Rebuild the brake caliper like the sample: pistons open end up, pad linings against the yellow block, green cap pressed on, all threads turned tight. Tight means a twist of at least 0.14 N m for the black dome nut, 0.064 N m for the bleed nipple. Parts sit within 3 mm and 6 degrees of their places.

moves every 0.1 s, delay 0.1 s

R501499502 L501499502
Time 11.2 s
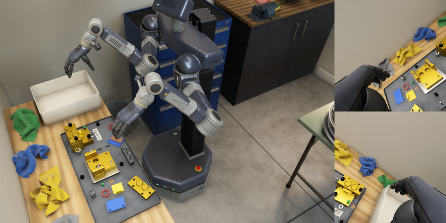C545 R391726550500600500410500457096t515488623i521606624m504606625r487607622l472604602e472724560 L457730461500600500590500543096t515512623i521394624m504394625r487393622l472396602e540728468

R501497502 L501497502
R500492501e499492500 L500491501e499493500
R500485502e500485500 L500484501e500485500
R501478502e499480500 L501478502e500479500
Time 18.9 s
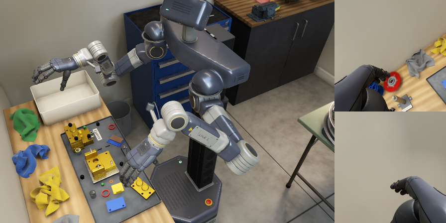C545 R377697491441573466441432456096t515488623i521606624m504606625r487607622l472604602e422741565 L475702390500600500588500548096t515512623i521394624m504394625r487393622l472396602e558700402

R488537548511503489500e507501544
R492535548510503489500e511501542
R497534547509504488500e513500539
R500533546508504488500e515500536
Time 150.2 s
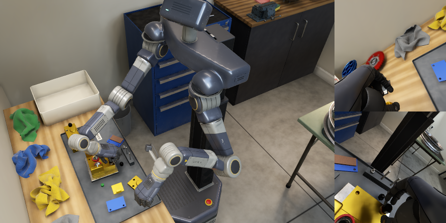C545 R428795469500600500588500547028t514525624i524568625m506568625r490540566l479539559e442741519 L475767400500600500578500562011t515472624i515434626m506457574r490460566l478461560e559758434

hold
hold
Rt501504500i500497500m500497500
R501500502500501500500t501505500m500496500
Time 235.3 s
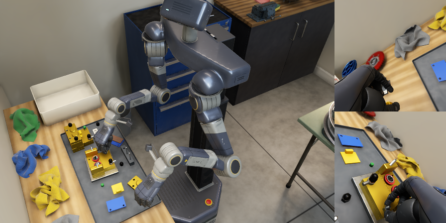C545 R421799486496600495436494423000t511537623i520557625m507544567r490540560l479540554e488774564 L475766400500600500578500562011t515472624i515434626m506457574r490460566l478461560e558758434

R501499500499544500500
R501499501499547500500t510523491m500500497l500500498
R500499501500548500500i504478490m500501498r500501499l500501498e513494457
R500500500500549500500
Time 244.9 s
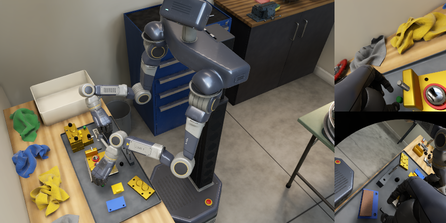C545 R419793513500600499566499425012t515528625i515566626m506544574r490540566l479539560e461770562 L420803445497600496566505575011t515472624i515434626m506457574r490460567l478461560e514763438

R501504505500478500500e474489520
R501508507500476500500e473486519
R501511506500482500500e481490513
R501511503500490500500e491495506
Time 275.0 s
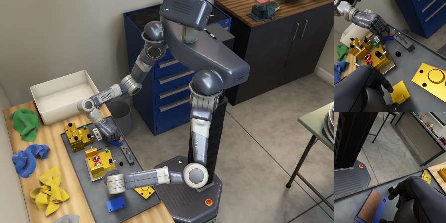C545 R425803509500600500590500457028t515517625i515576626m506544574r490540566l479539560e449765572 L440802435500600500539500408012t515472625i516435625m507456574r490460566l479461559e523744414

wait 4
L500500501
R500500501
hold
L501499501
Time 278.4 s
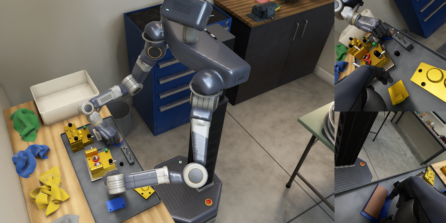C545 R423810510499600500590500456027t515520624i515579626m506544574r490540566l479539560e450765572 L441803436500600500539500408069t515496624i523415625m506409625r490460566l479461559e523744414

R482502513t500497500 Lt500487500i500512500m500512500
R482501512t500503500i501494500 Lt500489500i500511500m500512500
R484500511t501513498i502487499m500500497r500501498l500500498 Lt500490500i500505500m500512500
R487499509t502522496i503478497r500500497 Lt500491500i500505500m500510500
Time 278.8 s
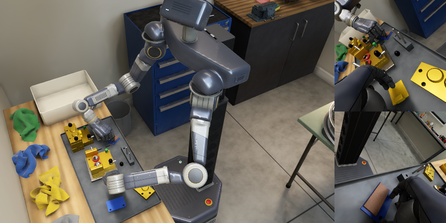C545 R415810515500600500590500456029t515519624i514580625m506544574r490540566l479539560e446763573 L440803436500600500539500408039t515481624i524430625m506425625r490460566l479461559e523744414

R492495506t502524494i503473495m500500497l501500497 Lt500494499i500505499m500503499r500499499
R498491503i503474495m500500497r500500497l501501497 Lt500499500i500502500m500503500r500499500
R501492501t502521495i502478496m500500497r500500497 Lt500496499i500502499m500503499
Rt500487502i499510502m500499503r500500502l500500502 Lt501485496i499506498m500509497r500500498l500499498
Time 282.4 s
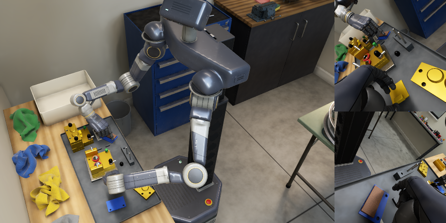C545 R413804517500600499586500449072t515488623i515605624m506544574r490540566l479539560e446763575 L440803436500600500539500408026t515474624i524433625m506433625r490460566l479461560e523744414

R503500502498513501500t500516500i500488502
R504500504497522501500t500516498i500488501
R505500505496529501500t500511492i500489495
R505500505496534502500t501512484i500490490
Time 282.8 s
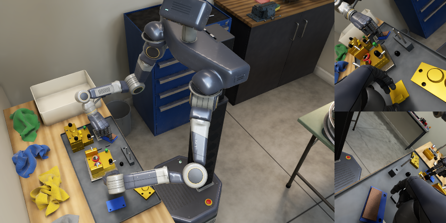C545 R414805518498600496570499429049t515505623i515592626m506544574r490540566l479539560e453767576 L440803436500600500539500408026t515474624i524433625m506433625r490460566l479461560e523744414

R506500505497535503500t501510485i501488482
R506500505497536504500t500506491i501489486
R505501505497536504500t500504496i501497493
R506501504498535504500t500503498i501497498
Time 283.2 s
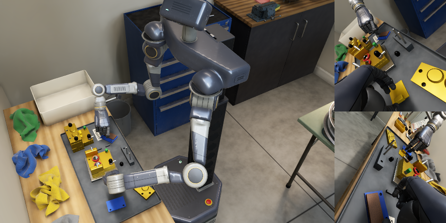C545 R415805520491599494523496403030t516516608i516577608m506544574r490540566l479539560e477773572 L440802436500600500539500408026t515474624i524433625m506433625r490460566l479461560e523744414

R506500504499535504500t500505498i500496498m500500499r500500499l500500499
R505500504499534505500t500501499i500498499m500499500r500500501e555489465
R505501504500531505500t500505499i500497499m500500499r500500499 Le499497498
R504500503500524503500t500499501i500501501m500500501r500500501
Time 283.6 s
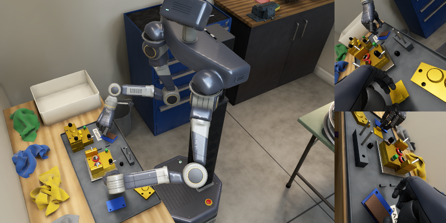C545 R417805522482598499470494405025t516520606i516574607m506543574r490540566l479539559e503771558 L440803436500600500539500408026t515474624i524433625m506433625r490460566l479461560e523744414

R503500502500515502500
R501500501500507501500l500500501
Rt500499500
R501500501
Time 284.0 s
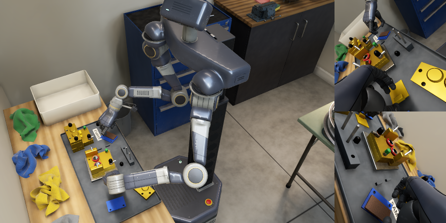C545 R418805522480598503452493413025t516519607i516575608m506544575r490540566l479539559e513766551 L440803435500600500539500408026t515474624i524433625m506433625r490460566l479461560e523744414

hold
R501501500
R501507500
R502513501
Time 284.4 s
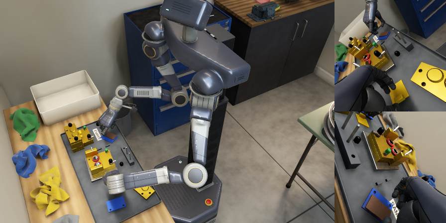C545 R418806522480598503452493412025t516519607i516575608m506544575r490540566l479539560e514766550 L440803436500600500539500408026t515474624i524433625m506433625r490460566l479461560e523744414

R502517501
R501518501500500501500
R501514501
R501508501
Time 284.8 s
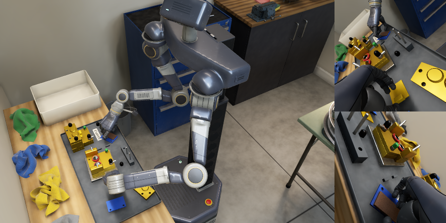C545 R419814522480598503452493412025t516519607i516575608m506544575r490540566l479539560e515766550 L440803436500600500539500408026t515474624i524433625m506433625r490460566l479461560e523744414

R501504501
hold
hold
Rt501505500i501495501
hold
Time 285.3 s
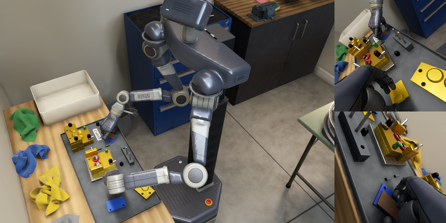C545 R419815522479598503452492412025t516519607i516575607m506544575r490540566l479539560e515765550 L441803436500600500539500408026t515474624i524433625m506433625r490460566l479461560e523744414

hold
Ri500495501
Rt499496500
Ri500495501
Rt500503499i501496499m500500499r500500499l500500499
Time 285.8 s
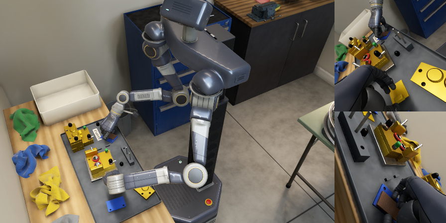C545 R419815522479598503452492412019t517523607i517570608m506544575r490540566l479539560e515765550 L441803436500600500539500408026t515474624i524433625m506433625r490460566l479461560e523744414

Rt501514496i502489495m500500497r500500497l500500498
Rt502523491i503482490l501500497
Rt503525490i504480489m500500497r500500497
R500499501t503526489i504478488m500500497r500500497l501501497
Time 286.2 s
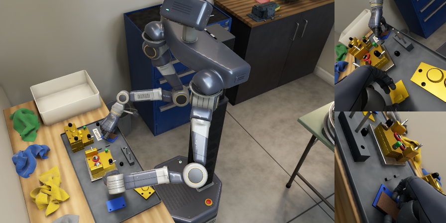C545 R419815522479598503452493412018t516523606i517568607m506544572r490540564l479539558e515766550 L441803436500600500539500408026t515474624i524433625m506433625r490460566l479461560e523744414

R500496501m500500497r500500497
R500492501m500500497r500500497l500500498
R500486501t502522490i500481490m500500497r500500497l500500498
R500481498500501500500t502517492i499486493m500500497l500500498e498501498
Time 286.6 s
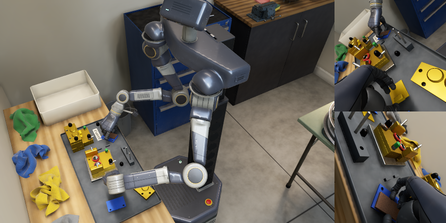C545 R419813522480598503452493412017t517523608i522567607m506544569r490540561l479540555e515766550 L440803436500600500539500408026t515474624i524433625m506433625r490460566l479461560e523744414

R500476494500502500500t502512494i499490496m500500497r500501497l500501498e497501498
R499473488499505500500m500500497l500501498
R497472481499508499500t501515493i502487494m500500497r500501498l500501498
R495473473499510499500t501517492i503485492m500501498r500501498
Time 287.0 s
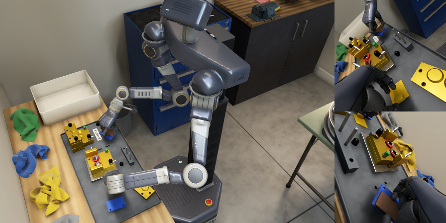C545 R418804519480598504449493414018t518523608i517567608m506544565r490541558l479541553e514766550 L440802436500600500539500408026t515474624i524433625m506433625r490460566l479461560e523744414

R494475466499512499500t500519491i503483491l500501499
R495477464499513500500t501521490i504481489m500501499r499501499
R496482467499513500500t501523489i504479488r499502499e483503489
R497485469499512499500t502524488i503478486e497493464
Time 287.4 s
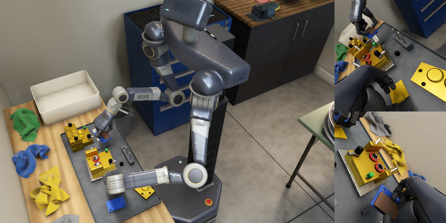C545 R415793505482598507435493425017t518524607i519567608m506545563r490542556l478542551e505770553 L440803436500600500539500408026t515474624i524433625m506433625r490460566l479461560e523744414

R496482466498512500500i497478486e504484451
R495479461498513500500e508474442
R494480459498514500500e508468442
R493484462499514500500
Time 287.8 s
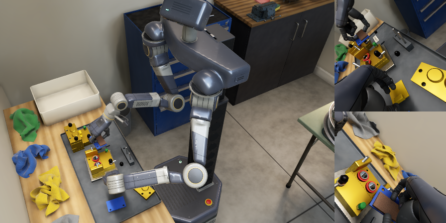C545 R413786490485599509421494439017t518524608i518567608m506545562r490543556l478542551e506763533 L440802436500600500539500408026t515474624i524433625m506433625r490460566l479461560e523744414

R494492467499512501500
R496503474499510501500
R498513482499507500500
R499519489499504500500
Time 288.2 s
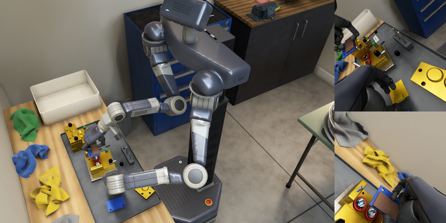C545 R410783474487599510411493456017t518524608i518567608m506545562r490543556l478542551e506752517 L440803435500600500539500408026t515474624i524433625m506433625r490460566l479461560e523744414

R500520495499502500500
R500515499
R500509501
R501504501500500500500
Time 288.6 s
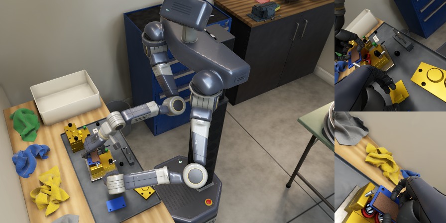C545 R410791470488599510409493460017t518524608i518567608m506545562r490543556l478542551e505753518 L440803435500600500539500408026t515474624i524433625m506433625r490460566l479461560e523744414

hold
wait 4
R500499502
hold
hold
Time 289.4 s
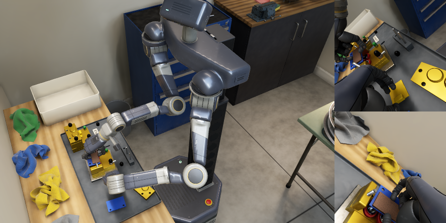C545 R410792470488599510409493460017t518524608i518567608m506545562r490543556l478542551e505753518 L440803435500600500539500408026t515474624i524433625m506433625r490460566l479461560e523744414

R501500503501498500500 L500507502
R502502504501495499500 L499515503500501501500
R501505504 L500515503
R501507502500499499500 L500510502500500500500
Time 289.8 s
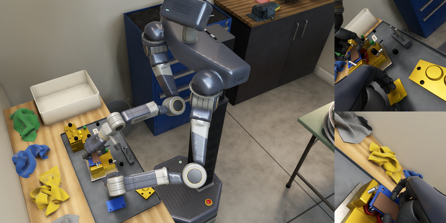C545 R410793471488599511411494456017t518524608i518567608m506545562r490543556l478542551e505754519 L440807436500600500538500408026t515474624i524433625m506433625r490460566l479461560e522745415

R501511501 L500505502
R500513501 L501501501
R501511501
R501507501
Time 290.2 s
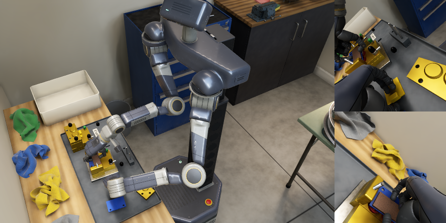C545 R410798471489599511411495455017t518524608i518567608m506545562r490543556l478542551e505755520 L440809436500600500538500408026t515474624i524433625m506433625r490460566l479461560e522746416

hold
R500501502
hold
hold
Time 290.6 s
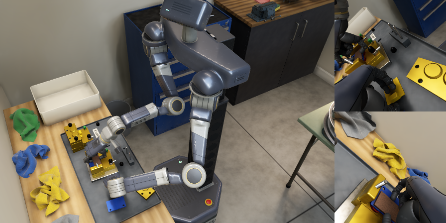C545 R410800471489599511411495455017t518524608i518567608m506545562r490543556l478542551e504756520 L440809436500600500538500408026t515474624i524433625m506433625r490460566l479461560e522746416

Rt500519491i502482491
Rt500507498i501493498
Rt500499500i500501500
Rt500498500i501502500
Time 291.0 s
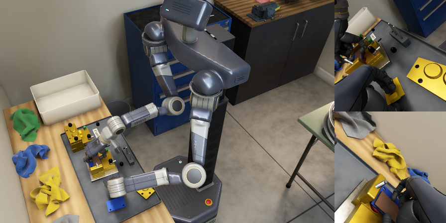C545 R410800471489599511411495455017t518524608i517568608m506545562r490543556l478542551e504756520 L440809436500600500538500408026t515474624i524433625m506433625r490460566l479461560e522746416

R501500501t500496500i500504499
Rt500495500i500505500
Rt499495500i499506500m500499505r500498504l501498503
Rt499497499m500499506r500499503l500499503
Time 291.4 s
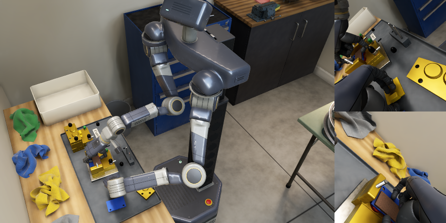C545 R410800471489599511411495456024t518520608i518572608m506545562r490543556l478542551e505756520 L440809436500600500538500408026t515474624i524433625m506433625r490460566l479461560e522746416

Rt499499499i499502500m500501507r500498507l500499504
Rm500500506r500499504l500499502
R500499501i499500500m500500505l501497504
R500494501m500499504r500500502l501498503
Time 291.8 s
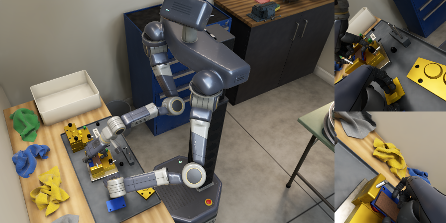C545 R410800471489599511411495455027t517518607i517575608m506544571r490541562l478540555e505756521 L440809436500600500538500408026t515474624i524433625m506433625r490460566l479461560e522746416

R501488501r500500502l501499504
R501485502r500500502l501500502e499498497
R500485502m500500501r500500502
R500490501r500500502
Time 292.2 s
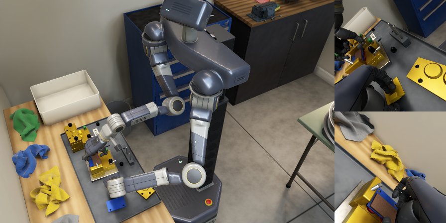C545 R410795471489599511411495455026t517518607i516575608m506544574r490540564l479538559e505755520 L440809436500600500538500408026t515474624i524433625m506433625r490460566l479461560e522746416

R500496501
hold
hold
R501505501501501501500
R502511501502502502500
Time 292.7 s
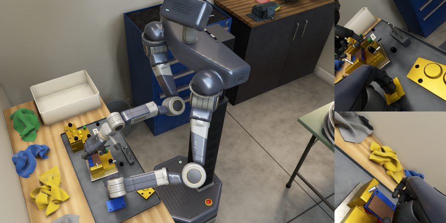C545 R410793471489599511411495455026t517518607i516575608m506544574r490540566l479538559e505754519 L440809436500600500538500408026t515474624i524433625m506433625r490460566l479461560e522746416

R502513502502503503500
R501513502502503503500
R501510501
R501507501
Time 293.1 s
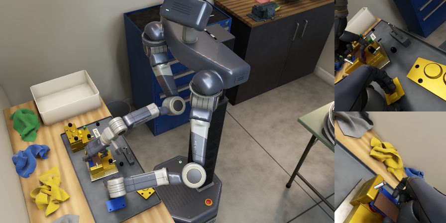C545 R410799472486598515409493459026t517518607i516575608m506544574r490540566l479538559e505756521 L440809436500600500538500408026t515474624i524433625m506433625r490460566l479461560e522746416

R500504501
R500501501
hold
hold
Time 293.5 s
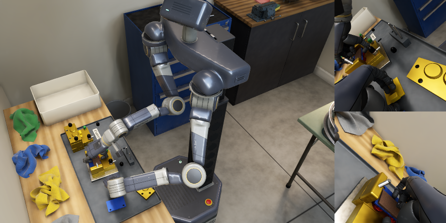C545 R410801472486598515409493459026t517518607i516575608m506544574r490540566l479538559e505756521 L440809436500600500538500408026t515474624i524433625m506433625r490460566l479461560e522746416

hold
Rt500505500i501495500
hold
Ri501495500
